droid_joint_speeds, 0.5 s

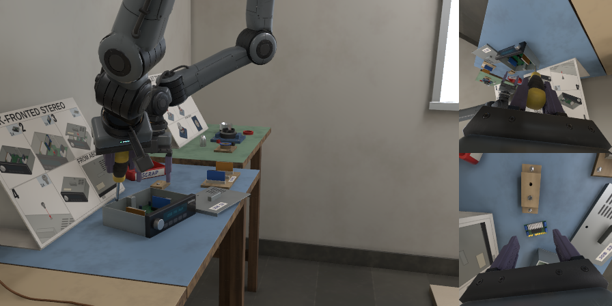R joints -2 13 -29 80 -27 -69 -38, 329 -133 880, 1 0 -100, -100 -6 -1, 69. L joints 51 72 -113 103 -4 13 44, 318 272 1027, 22 -66 -71, 92 39 -8, 30. Torso joints 726. Base. Camera 89 1158 1262, 2 -97 -23, -100 -3 1

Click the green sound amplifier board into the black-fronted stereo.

[0.03, -0.01, -0.01, -0.07, 0.00, 0.03, -0.02, 0.27, 0.00, 0.00, 0.00, 0.00, 0.00, 0.00, 0.00, 1.00, 0.000, 0.000, 0.000, 0.000]
